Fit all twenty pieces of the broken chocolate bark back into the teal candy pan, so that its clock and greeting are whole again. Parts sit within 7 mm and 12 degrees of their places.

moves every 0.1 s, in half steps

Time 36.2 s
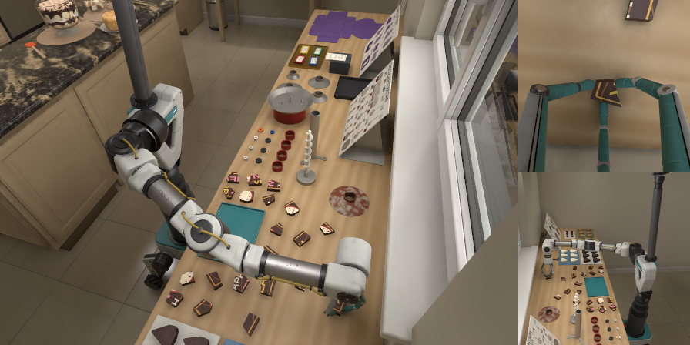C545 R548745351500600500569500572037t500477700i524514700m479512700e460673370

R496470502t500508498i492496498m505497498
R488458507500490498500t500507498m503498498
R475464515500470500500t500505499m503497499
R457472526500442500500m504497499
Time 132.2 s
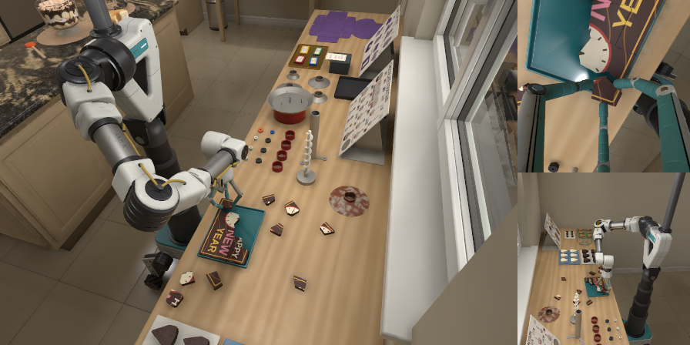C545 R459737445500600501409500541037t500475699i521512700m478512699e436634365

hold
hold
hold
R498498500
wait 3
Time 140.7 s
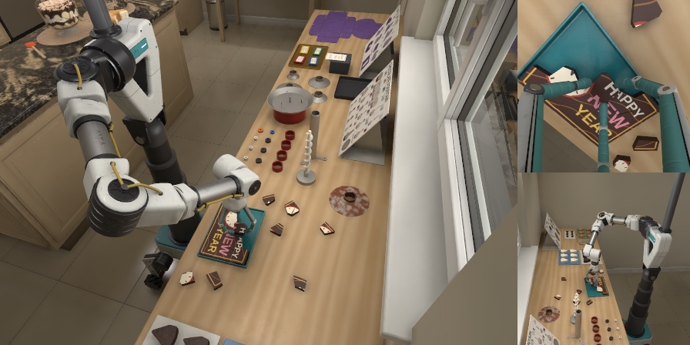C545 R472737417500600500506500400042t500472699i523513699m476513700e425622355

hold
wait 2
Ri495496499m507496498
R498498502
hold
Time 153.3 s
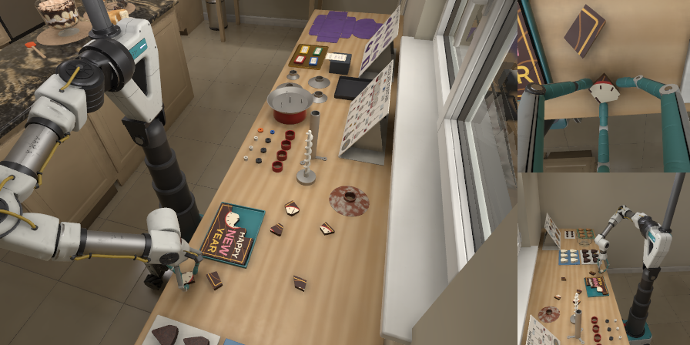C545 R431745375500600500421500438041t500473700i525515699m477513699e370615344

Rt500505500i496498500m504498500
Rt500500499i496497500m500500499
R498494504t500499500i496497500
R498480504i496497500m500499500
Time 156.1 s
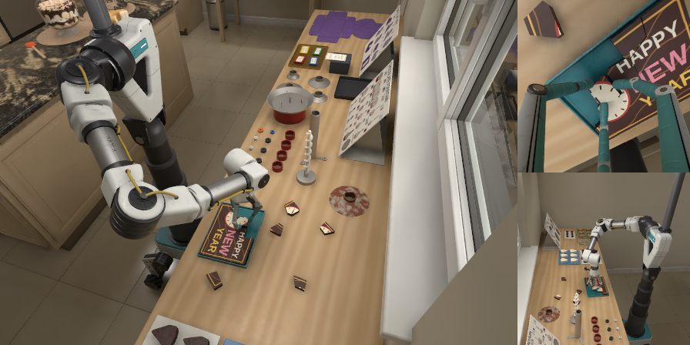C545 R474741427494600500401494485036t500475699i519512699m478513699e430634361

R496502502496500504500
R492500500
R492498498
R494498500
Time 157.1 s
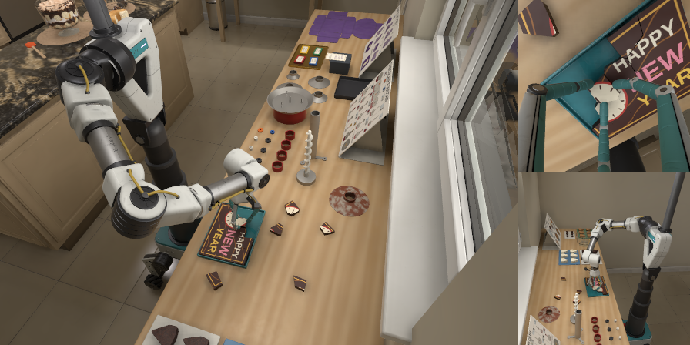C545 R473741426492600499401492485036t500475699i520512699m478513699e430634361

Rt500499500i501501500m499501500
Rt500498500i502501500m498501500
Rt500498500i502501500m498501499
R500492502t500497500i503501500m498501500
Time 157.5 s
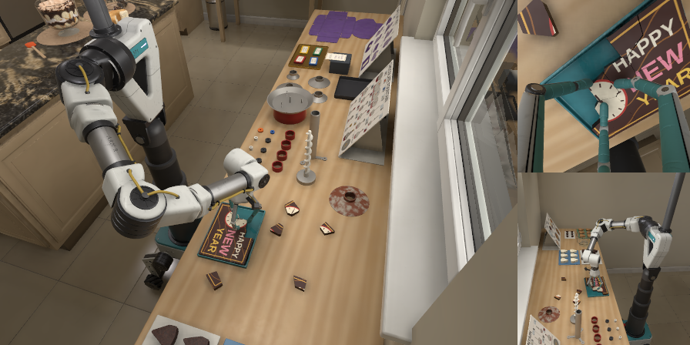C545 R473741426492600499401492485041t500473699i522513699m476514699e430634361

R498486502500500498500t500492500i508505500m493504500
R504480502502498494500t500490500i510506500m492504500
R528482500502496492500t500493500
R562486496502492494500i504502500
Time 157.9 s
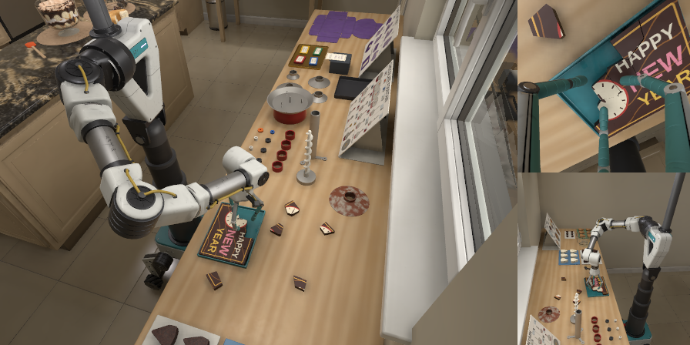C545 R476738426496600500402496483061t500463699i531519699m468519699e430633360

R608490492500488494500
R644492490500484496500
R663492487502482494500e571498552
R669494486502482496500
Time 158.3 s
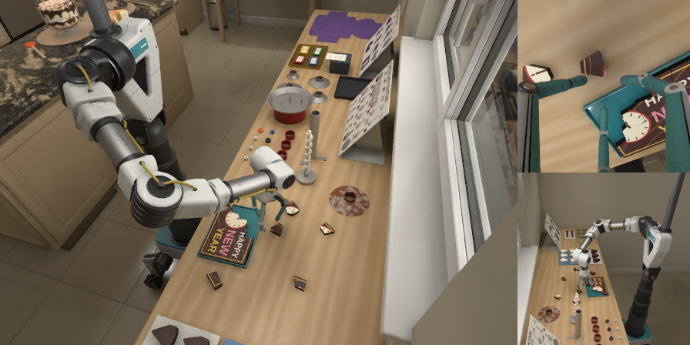C545 R500738424498600500403498474061t500463699i532519699m468519699e439633367

R669496486502482496500
R670498488500480496500
R664502489500480496500
R660504489500482496500
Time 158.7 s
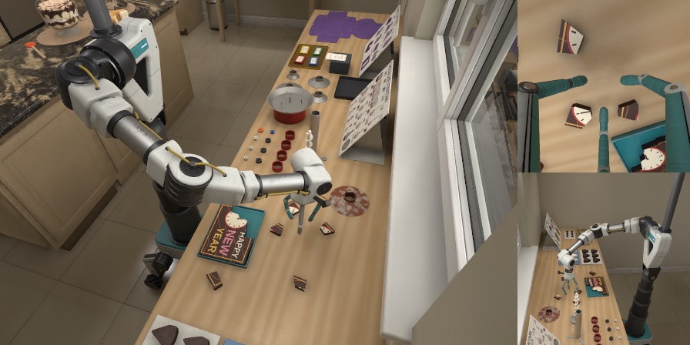C545 R530738421498600501407498463061t500463699i532519699m468519699e454634382

R638508490498484496500
R614510491498488496500
R572508496498492496500
hold
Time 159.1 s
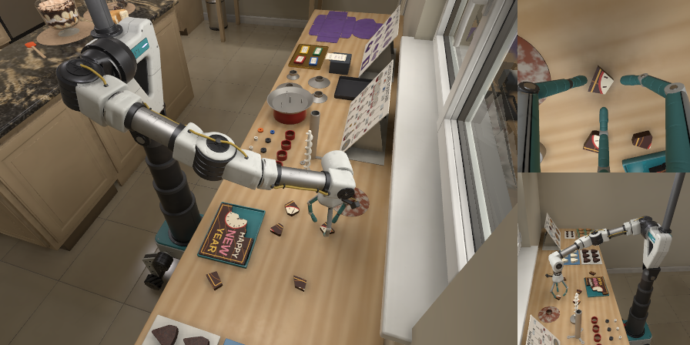C545 R549740420498600501410499457061t500463699i532519699m468519699e466636404

hold
hold
hold
R498512500t500502500i499499500m501499500
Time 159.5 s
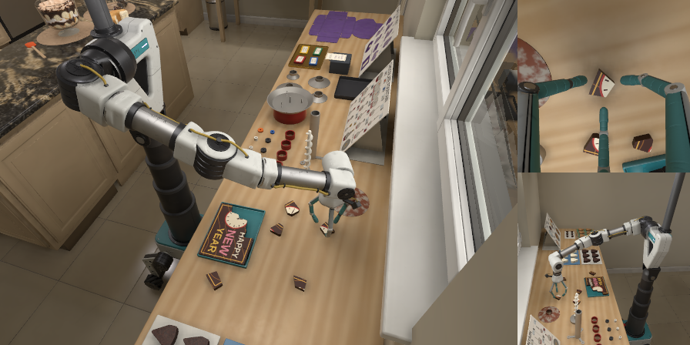C545 R549740420499600500410500456061t500463699i532519699m468519699e466637405

R498524500t500505500i496498500m504497500
R498528502
R498520504t500505500i496498500m504498500
R498510502t500505500i496497500m505498500
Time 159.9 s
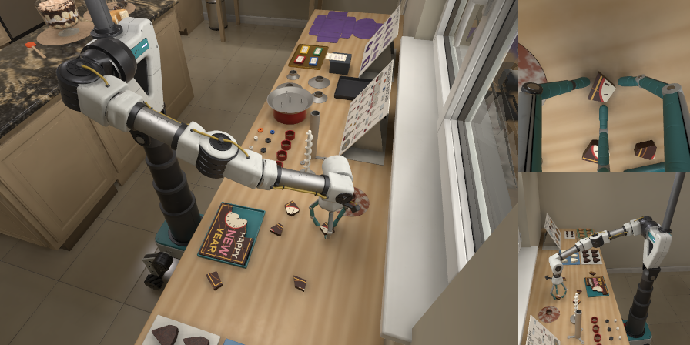C545 R549745420499600500410500457051t500469700i528516699m472516700e466639408

Rt500505500i496497500m505498500
Rt500505500i496497500m504497500
Rt500505500i496498500m504497500
Rt500505500i496498500m504497500
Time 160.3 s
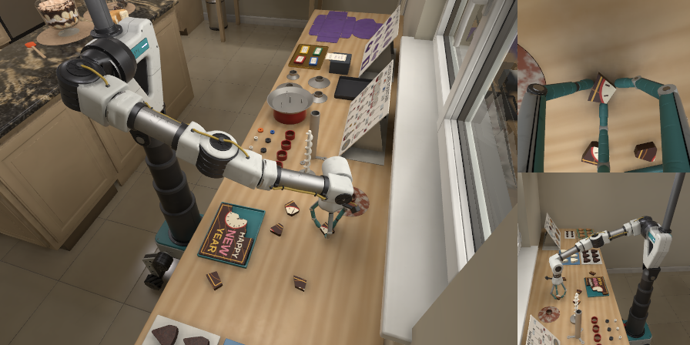C545 R549745419500600500410500457038t500475700i523513699m477513700e466639409

R498494502t500505500i496498500m505498500
R498478502t500501500i496498500m501500500
R492462504500498498500t500503499i496498499m505497499
R471456510500492498500t500506498i493496498m508495497
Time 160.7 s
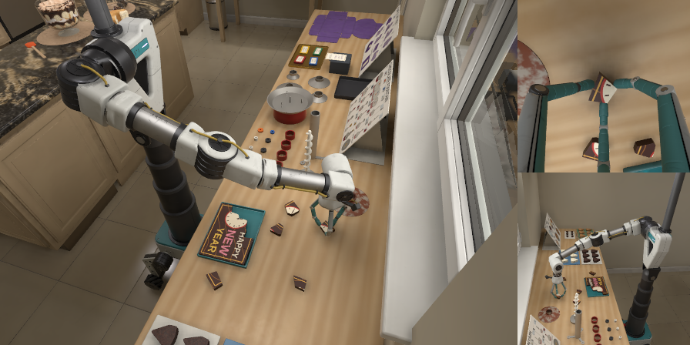C545 R549741420500600500410500456036t500477700i521512700m478512700e466638406

R439464516500484500500t500505498i495497498m507496497
R401474526500476502500t500504499m506497498
R374478535500470502500
R356482540500464502500t500504499i494497498m506496498
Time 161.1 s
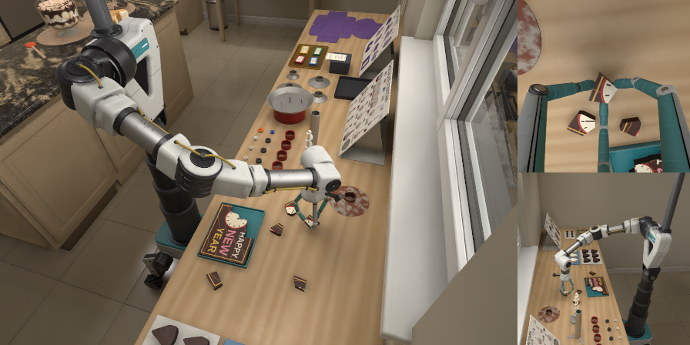C545 R532737424501600499418500443035t500477699i521512699m479512699e458634389

R348486545500462502500t500505499i493496498m507496498
R344494545502460502500
R344496547502460502500
R344500545500460502500
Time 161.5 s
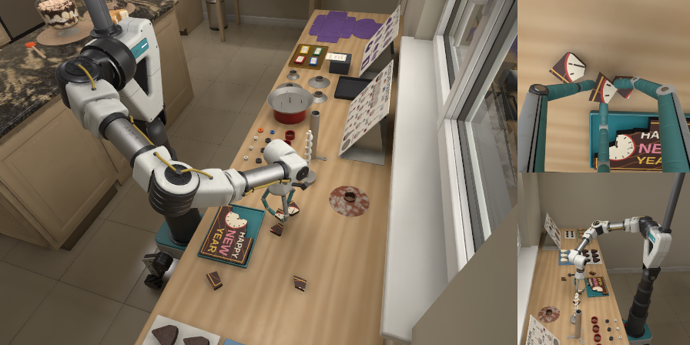C545 R506736431501600500433501426035t500478699i521512699m479512699e447632374

R344500545500462502500e455492457
R344502545500462504500
R348502545500462504500
R368504540500466502500
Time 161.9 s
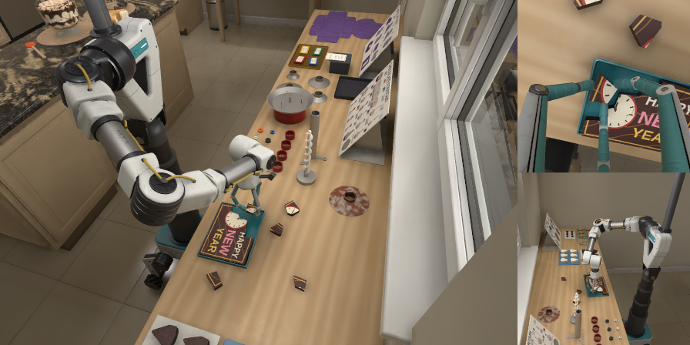C545 R479737439501600500452500412035t500478699i521512699m479512699e440631367

R394504530500474502500
R435502520500484502500
R469500510500492502500
hold
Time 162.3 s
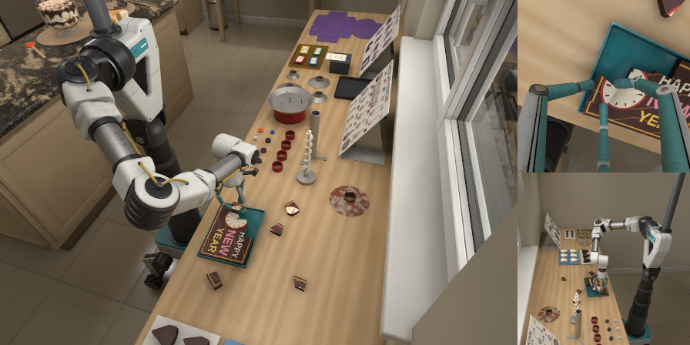C545 R469737441501600500461500408035t500478699i521512699m479512699e437632365

hold
hold
R500502506500502500500
R501506510498504500500
R501508510494504502500
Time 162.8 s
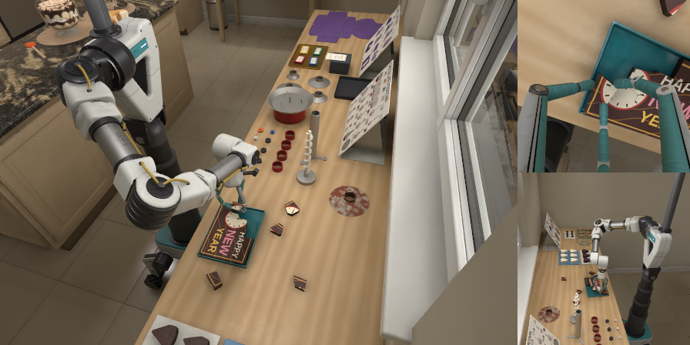C545 R469738442500600500460500408035t500478699i521512699m479512699e438633366

R501508510490502505500
R502512508486500507500
R502514508484500509500
R500512508484500509500
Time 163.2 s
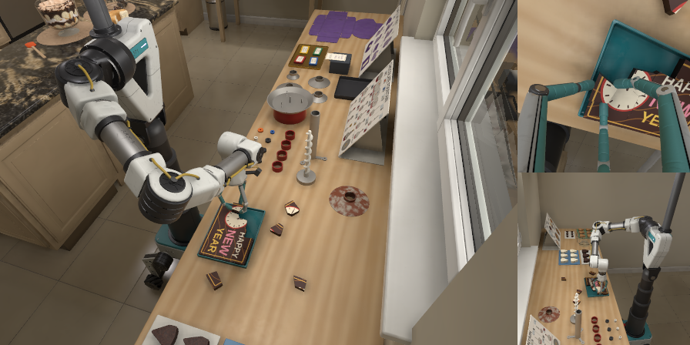C545 R469741443496600492459491409035t500478699i521512699m479512699e443634371

R500506506488500507500
R498500504
R496498502496500500500
R494498500498500500500
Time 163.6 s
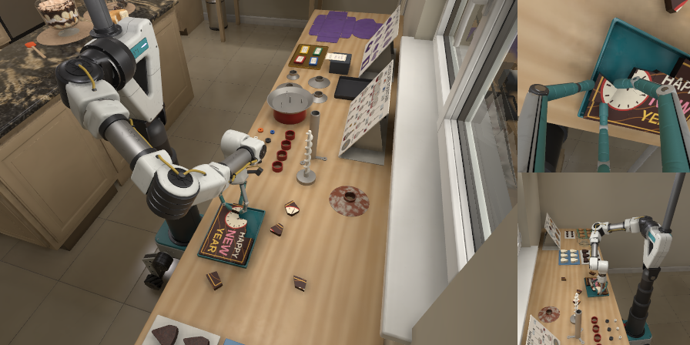C545 R469741443494599488460486410035t500478699i521512699m479512699e446635374

hold
hold
hold
Rt500504499i495498499m505497499
R498500502t500501500i498499500m502499500
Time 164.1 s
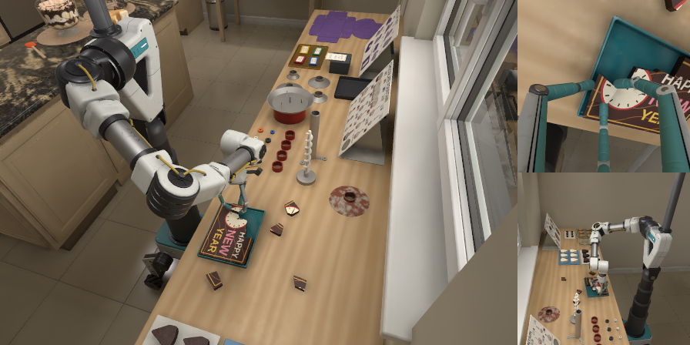C545 R468741443493599488460486410035t500478699i521512699m479512699e446635374

Rt500499500i501500500m499500500
Rt500498500i501500500m499501500
R498496502t500498500i502501500m498501500
R498492502t500498500i502501500m498501500
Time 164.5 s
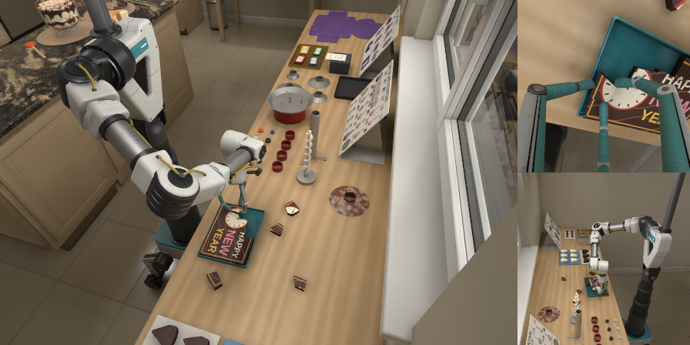C545 R468741443493599488460486410039t500475699i523513699m477513700e446635374

R498484500506500498500t500494500i505503500m495503500
R502480496510500493500t500489500i508505500m492505500
R516480473512498493500
R537484448510494495500
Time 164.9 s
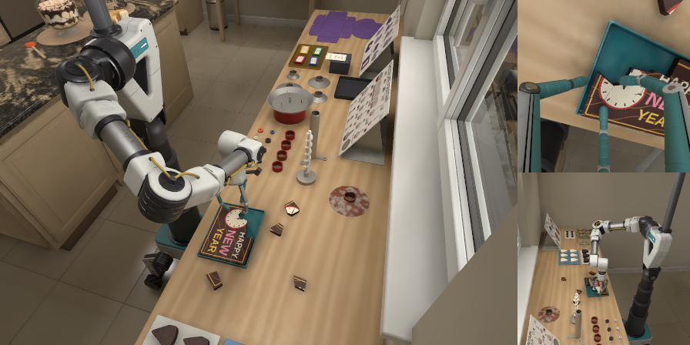C545 R470739440496600493460492409058t500465699i531518700m469518700e443634370

R563488412508490498500t500498500e455462449
R585492385508486498500e451460449
R596494366508486496500
R600494360506484496500
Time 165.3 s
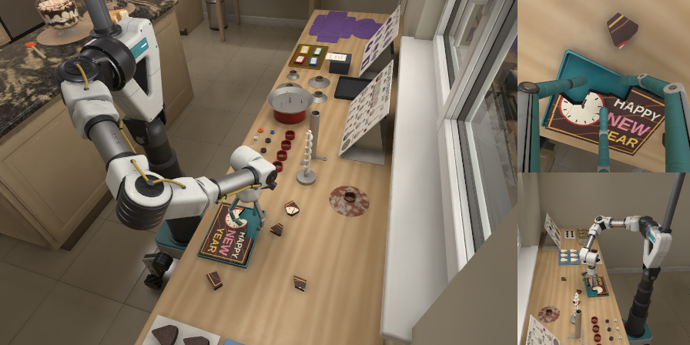C545 R484738421498600497467497406060t500464699i531518700m469518700e435627362

R600496360506484496500
R600496362504484498500
R600498362502484498500
R600500362500484498500
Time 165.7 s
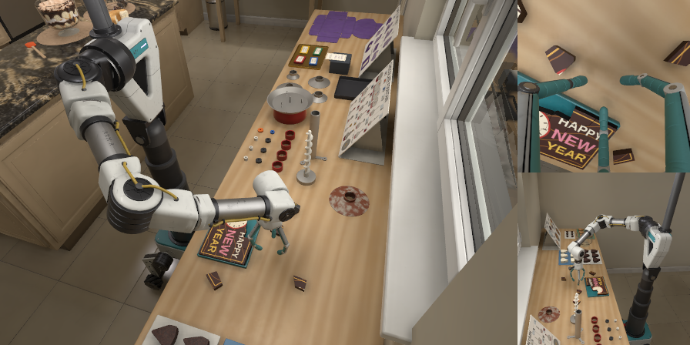C545 R500738399499600500475500403060t500464699i531518700m469518700e431626359

R602502364500484498500
R599506368500484498500
R584508387500486498500
R565508410498490498500
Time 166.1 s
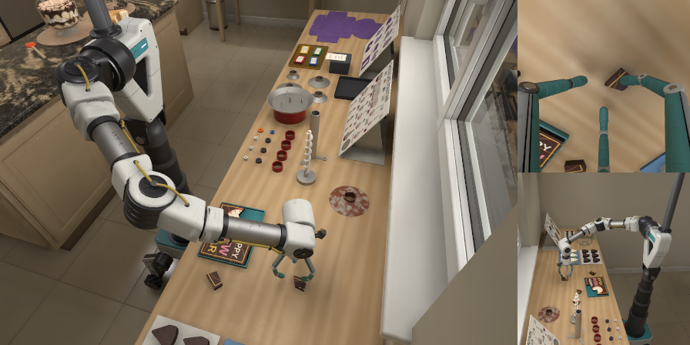C545 R519739374499600501485501401060t500464699i531518700m469518700e437629364

R537504448498494496500
hold
R502498496
R498498500
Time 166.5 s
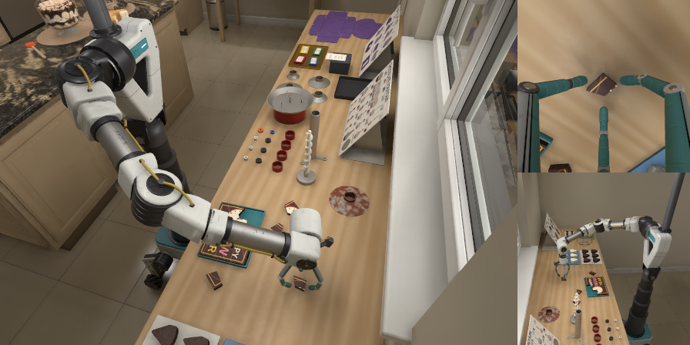C545 R522740369500600500487500401060t500464699i531518700m469518700e440631367

hold
R498500504t500503500i498499500m503499500
R500510504t500505500i496497500m504497500
R500522502m504497500
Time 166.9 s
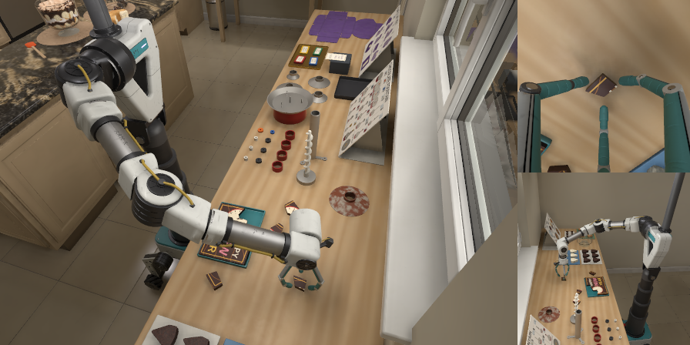C545 R522741369500600500487500401053t500467699i529516700m471517700e440631367

R500526502t500505500i496497500m504497500
R500520502t500505500i495498500m505498500
R498510502t500505500i495498500m505498500
Rt500505500i495498500m505498500
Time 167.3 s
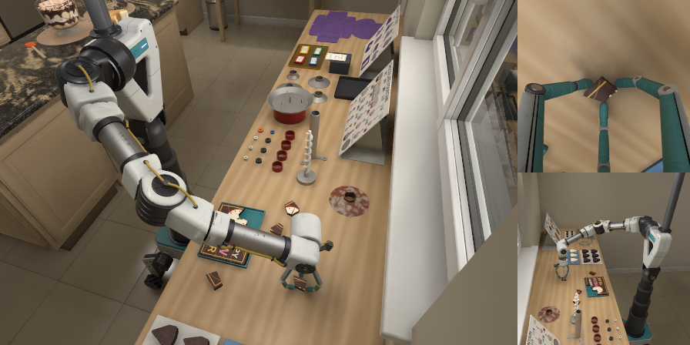C545 R523745369500600500487500401041t500473699i523514700m477514700e441633369

Rt500505500i496497500m504497500
Rt500505500i496497500m504497500
Rt500500501i496497500m500499500
R498494502t500499500i495498500
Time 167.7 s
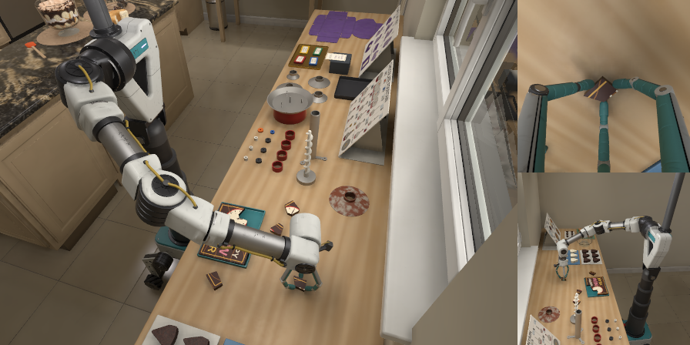C545 R522745369500600500487500401035t500475700i520511700m479513700e441633369

R498480502t500504499i496498499m505497499
R494462508500502500500t500507498i496498498m508496498
R478456527500520500500i498498499
R455460553500542500500m506495498
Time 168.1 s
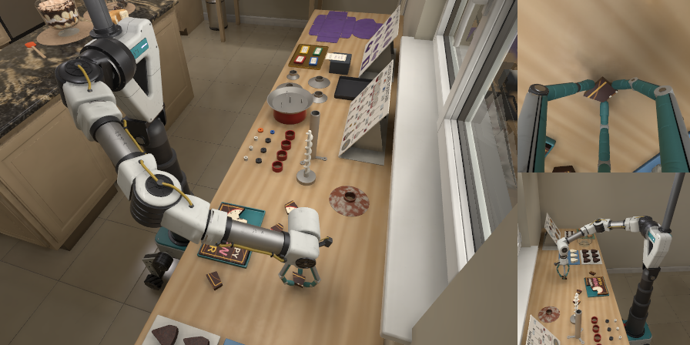C545 R521740371500600500481500402033t500477699i519511699m480513700e439631366

R429470582500570502500t500504499i497497499e456468458
R410476603500590502500m505494498e456472460
R397484620500604502500e456476464
R391492626500610500500t500506499i495498499m506494498
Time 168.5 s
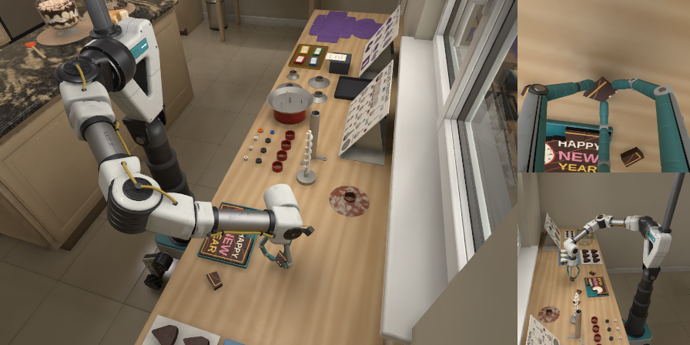C545 R505736389500600499434500425033t500477699i519510699m480512700e432625359

R389498629500612500500m507493497
R387502629502612502500t500506498
R399504618502602502500i496497498
R416504599502586502500m507494498
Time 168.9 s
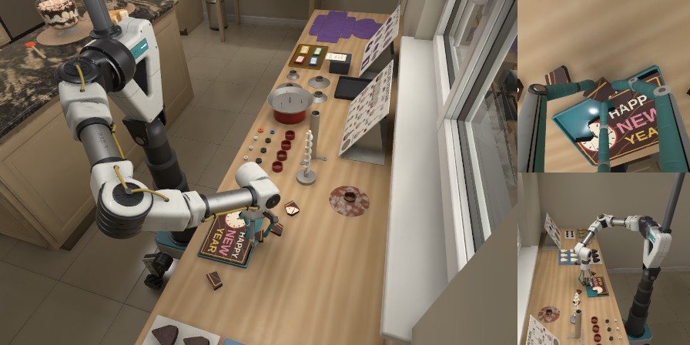C545 R487737410501600500402501479032t500477699i518510699m479512699e427626357

R442502567500560502500
R468500536
hold
R496498504t500504499i499498500m505495498
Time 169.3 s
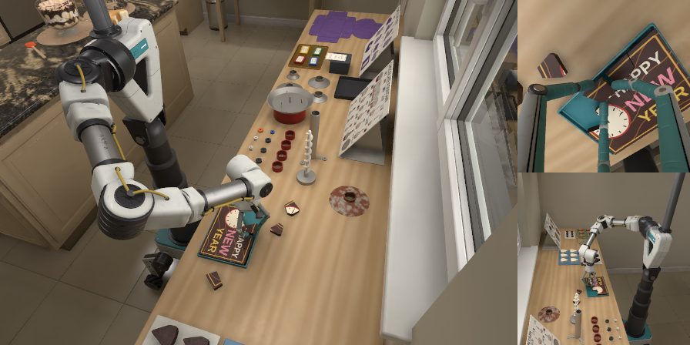C545 R482737416500600500400500499032t500477699i518510699m479512699e427628357

hold
Ri499499500m505494498
R498500500502498500500t500505499
R498504498504494500500
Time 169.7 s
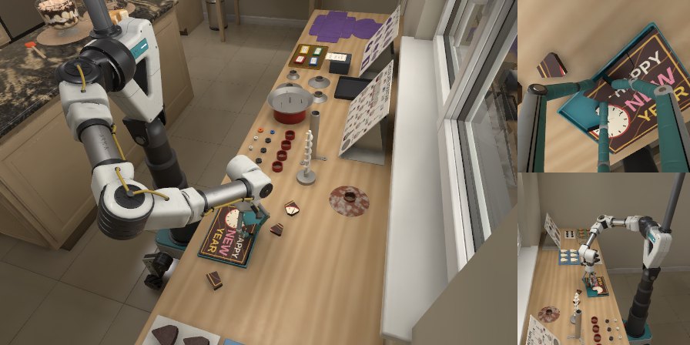C545 R482738416500600500400500498033t500476699i519510699m479512699e427628357

R498508496504494504500
R500508498502496508500
R504510502499498512500
R504512504497498516500
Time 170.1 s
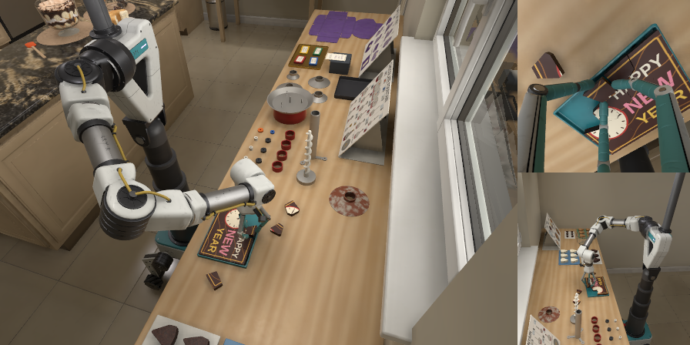C545 R482740415495600501400495495033t500476699i519510699m479512699e427629358

R504512506495500516500
R504508504495500514500t500506499i498499499m506494498
R502502502497500510500
R498498500i497498499
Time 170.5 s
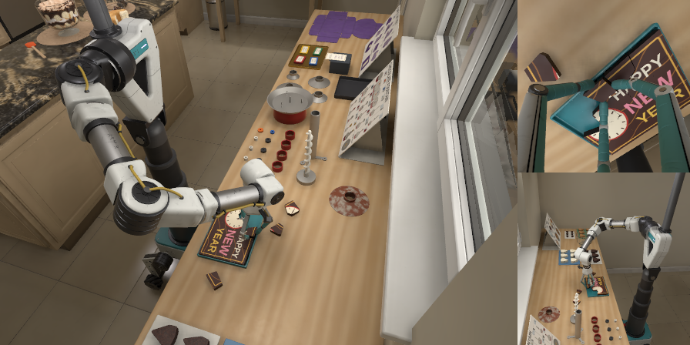C545 R482741415486599499401486496033t500477699i519510699m479512699e433631361

hold
R496498498
R496498500m506493498
hold
hold
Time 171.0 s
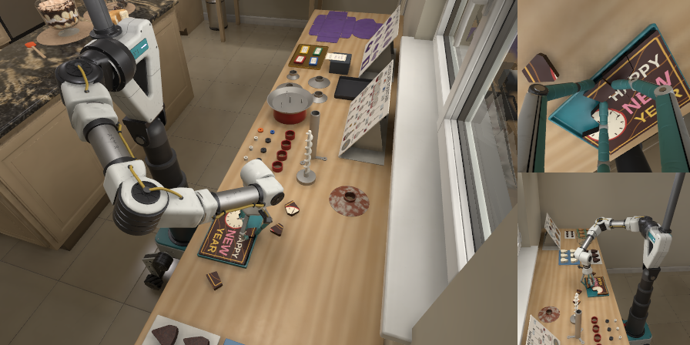C545 R481741415486599499401486495033t500477699i518510699m479512699e432630361

hold
Rt500504499i498499500m505495499
R500500502t500501500i499500500m501499500
Rt500499500i501500500m499500500
Rt500498500i502501500m499501500
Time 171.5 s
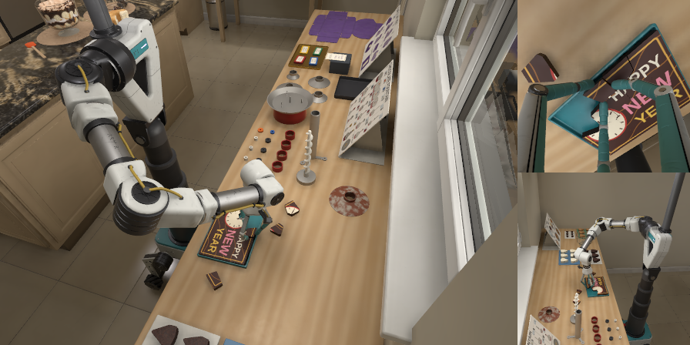C545 R481741415486599499401486495034t500476700i518511699m478513700e433631361

R498494502t500498500m499501500
R498490502t500498500i503502500m498501500
R496484502500500494500t500494500i506504500m495503500
R500480502499500488500t500491500i510506500m492504500e483484485
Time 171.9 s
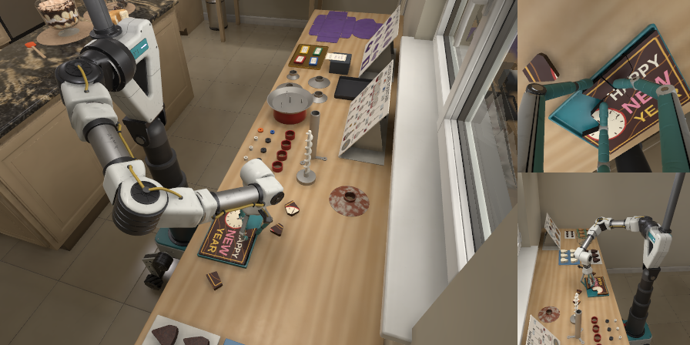C545 R481740415487599499401487495041t500472700i522513699m476514700e432630361

R518480507501506484500e489484489
R547484515501512484500
R583490523501518484500
R610496530499522486500
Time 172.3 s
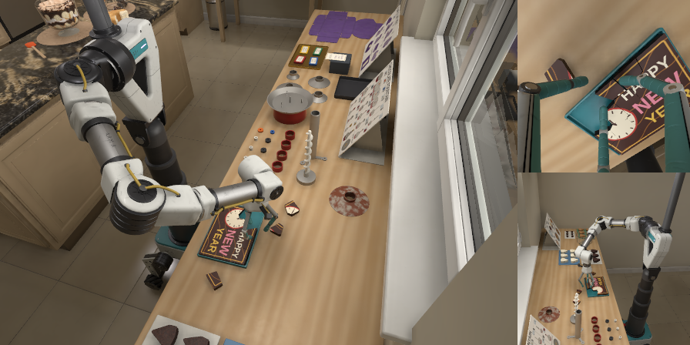C545 R489738416496600500400496501057t500465700i530517699m469517700e433628361

R606504530500522492500
R588510525500520496500
R551510515
R523504509
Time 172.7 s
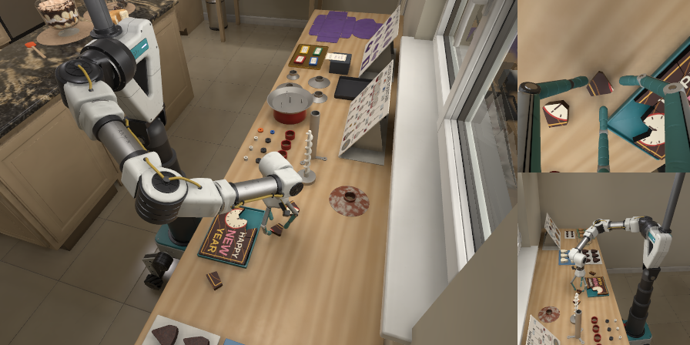C545 R505740420499600500401499513057t500465700i530517699m469517700e442631369

hold
hold
hold
R498512500t500505500i496498501m505497500
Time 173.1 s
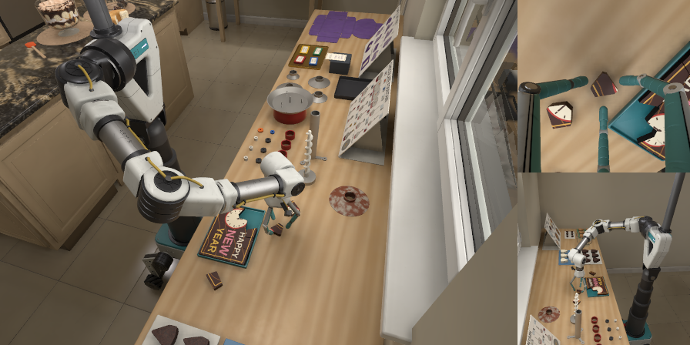C545 R506740421500600500401500513057t500465700i530517699m469517700e442632369

R500524500
R498528502t500505500i496498500m505497500
R500520502t500505500i495497500m505497500
R500510502t500505500i495497500m505497500
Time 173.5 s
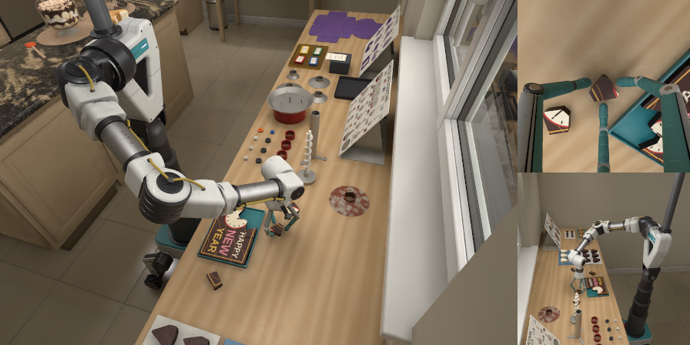C545 R506744421499600500401499513047t500470700i526515700m474514700e443634370

R498504502t500505500i495497500m505497500
Rt500505500i495497500m505497500
Rt500505500i495497500m505497500
Rt500505500i495497500m505497500
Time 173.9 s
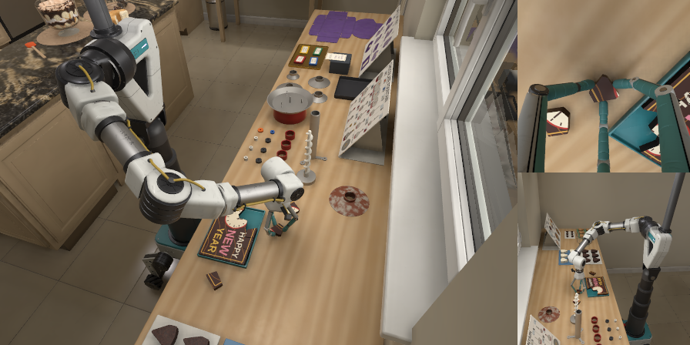C545 R506745421500600500401500513033t500477700i520511700m480511700e443634370

R498494502t500503499i496498498m504498498
R498480502t500506498i492496497m508496497
R496464502500504498500
R484458505500522498500
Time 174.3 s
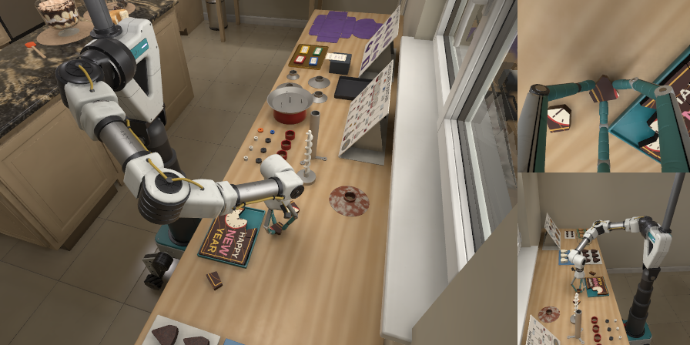C545 R506741421500600500401500515031t500478699i519511699m481511700e442633370

R467462510500544500500m508495498
R445472513500574500500e475488475
R427480518500598502500
R417490519500612502500
